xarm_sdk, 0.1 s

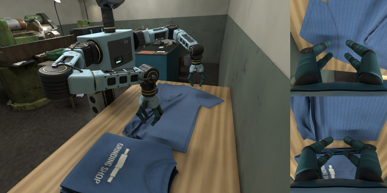R 410 -204 110, -1 0 -100, 99 14 -1, 22, tips 18 -20 130, 19 19 129, -19 19 129, -19 -19 129. L 482 291 105, 10 1 -99, -98 -15 -10, 31, tips 19 24 131, 19 -24 131, -19 -23 131, -19 24 131. Base. Camera 709 -681 536, -49 73 -47, 85 52 -6
right.set_servo_cartesian([409.8, -204.5, 110.5, -179.5, 0.0, 98.0])
right.set_gripper_position(169)
right.move_thumb(18.4, -19.6, 129.5)
right.move_index(18.6, 18.9, 129.2)
right.move_middle(-18.6, 18.9, 129.0)
right.move_ring(-18.6, -18.6, 128.8)
left.set_servo_cartesian([482.3, 290.7, 104.9, -174.1, -0.1, -81.6])
left.set_gripper_position(239)
left.move_thumb(18.7, 24.0, 131.5)
left.move_index(18.6, -23.6, 131.1)
left.move_middle(-18.6, -23.2, 131.3)
left.move_ring(-18.6, 23.5, 131.1)
base.move(0.0, 0.0, 0.0)

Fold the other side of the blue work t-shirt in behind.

right.set_servo_cartesian([454.5, -200.7, 104.4, -180.0, 0.0, 98.0])
right.set_gripper_position(242)
right.move_thumb(18.4, -24.4, 130.8)
right.move_index(18.6, 23.9, 130.5)
right.move_middle(-18.6, 24.1, 130.8)
right.move_ring(-18.6, -24.3, 130.6)
left.set_servo_cartesian([521.4, 296.7, 98.5, -176.3, 0.0, -81.6])
left.set_gripper_position(246)
left.move_thumb(18.7, 24.3, 131.6)
left.move_index(18.6, -24.2, 131.3)
left.move_middle(-18.6, -23.8, 131.5)
left.move_ring(-18.6, 24.2, 131.3)
base.move(0.2, 0.0, 0.0)
